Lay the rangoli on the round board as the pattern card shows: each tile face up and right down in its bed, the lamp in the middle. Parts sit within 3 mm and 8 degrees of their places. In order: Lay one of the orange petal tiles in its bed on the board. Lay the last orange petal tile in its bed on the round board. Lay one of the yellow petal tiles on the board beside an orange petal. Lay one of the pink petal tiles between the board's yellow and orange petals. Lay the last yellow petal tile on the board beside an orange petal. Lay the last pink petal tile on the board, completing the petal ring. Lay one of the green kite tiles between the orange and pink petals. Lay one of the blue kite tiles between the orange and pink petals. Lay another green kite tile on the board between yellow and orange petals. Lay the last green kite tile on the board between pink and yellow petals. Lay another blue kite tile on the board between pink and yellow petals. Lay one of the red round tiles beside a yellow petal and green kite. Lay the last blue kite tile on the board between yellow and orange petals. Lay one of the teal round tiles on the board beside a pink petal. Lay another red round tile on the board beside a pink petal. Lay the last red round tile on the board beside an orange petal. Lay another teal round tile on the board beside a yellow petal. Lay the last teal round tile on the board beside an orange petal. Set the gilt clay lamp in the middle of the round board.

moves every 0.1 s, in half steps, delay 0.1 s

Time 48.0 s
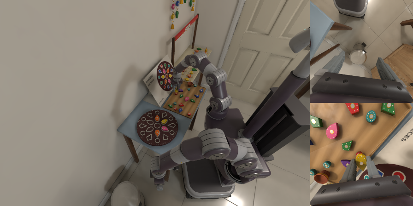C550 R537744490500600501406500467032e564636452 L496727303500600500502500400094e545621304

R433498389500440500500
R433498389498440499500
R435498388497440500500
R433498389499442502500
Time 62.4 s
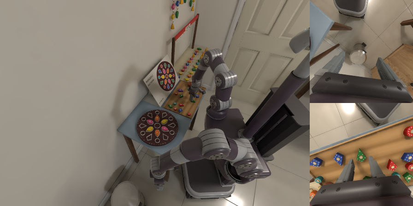C550 R574749470500600500438500421044e582627444 L496727303500600500502500400094e545621304

R503518500
R500526500
R500526500
R501518498
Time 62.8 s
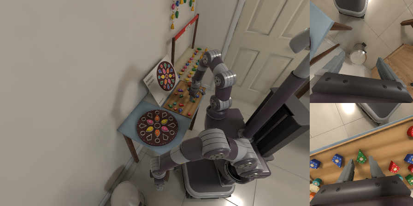C550 R574753470500600500438500421044e582630447 L496727303500600500502500400094e545621304

R501508498
R501502498
hold
hold
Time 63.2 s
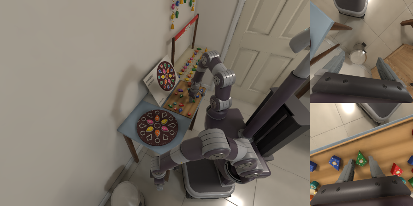C550 R574756470500600500438500421044e581632448 L496727303500600500502500400094e545621304

R501498498500500500460
R501498498500500500460
R503498500502500501467
hold
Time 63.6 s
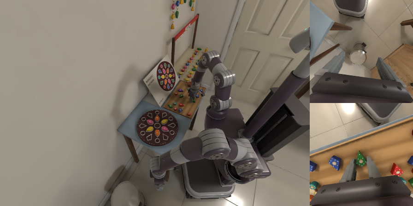C550 R574756470500600500438500421033e581632448 L496727303500600500502500400094e545621304

hold
hold
R501484498
R500470497
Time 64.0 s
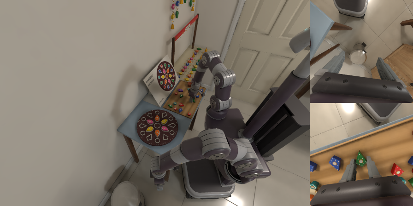C550 R574755470500600501438500421033e581632448 L496727303500600500502500400094e545621304

R492454494
R482448490497502500500
R459458481497506500500
R432474472499508502500
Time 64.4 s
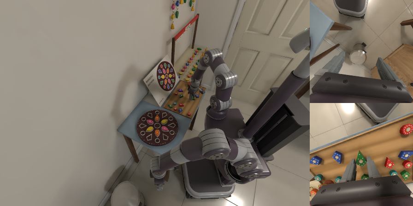C550 R571746469500600500437500422033e582626443 L496727303500600500502500400094e545621304

R407486464500510500500
R394494458499512502500
R387498455497514503500
R387498455499512504500
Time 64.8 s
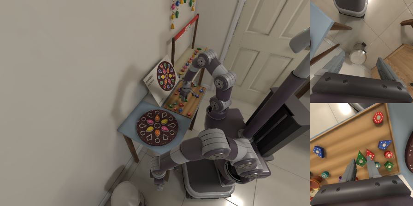C550 R551744461501600501431501428033e571624437 L496727303500600500502500400094e545621304

R388498453500512503500
R388498453497514503500
R385498453497514503500
R385500453499514504500
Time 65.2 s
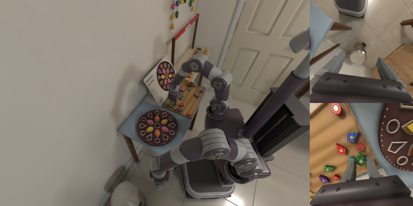C550 R527743452501600501424501435033e558627431 L496727303499600500502500400094e545621304

R387500455500512503500
R387498455499512502500
R389500454499514502500
R391504456499514504500
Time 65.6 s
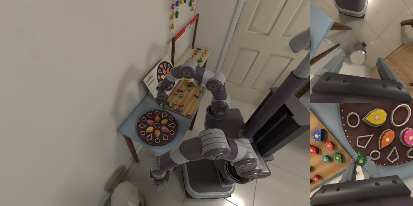C550 R503744443502600501418502442033e545632425 L496727303499600500502500400094e545621304

R398510459499512504500
R415516465500510503500
R440516476500506503500
R463512485500504503500
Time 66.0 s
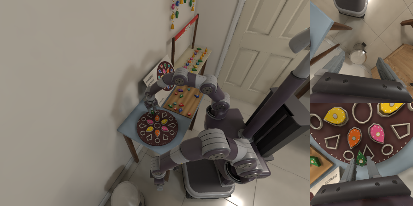C550 R481747434501600501414501450033e532644419 L496727303500600500502500400094e545621304

R484506492
hold
hold
hold
R502506501
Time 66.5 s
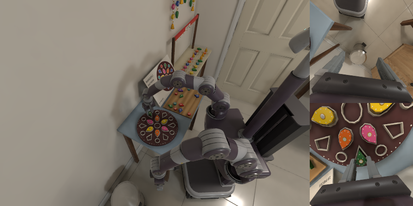C550 R479748433500600501413500450033e531646419 L496727303500600500502500400094e545621304

R502514501
R503516500
R501514498
R501510498
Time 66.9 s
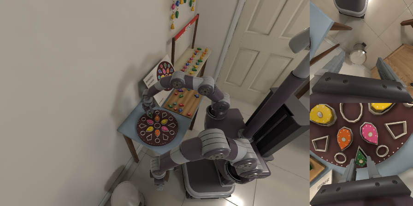C550 R479751433500600501413501450033e530648419 L496727303500600500502500400094e545621304

R501508498500500500514
R503504500500500500507
hold
hold
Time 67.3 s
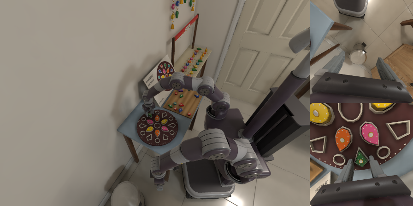C550 R479753433500600501413501450041e529649419 L496727303500600500502500400094e545621304

hold
hold
R501484498
R503470500
R515458504
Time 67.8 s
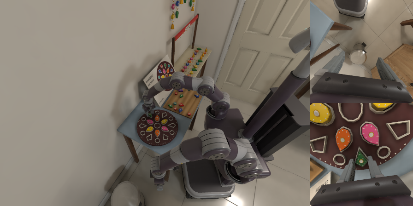C550 R479752433500600501413501450040e530648419 L496727303500600500502500400094e545621304

R531454513500498500504
R558466525500494500500
R581484534498492499500
R599494544498490499500
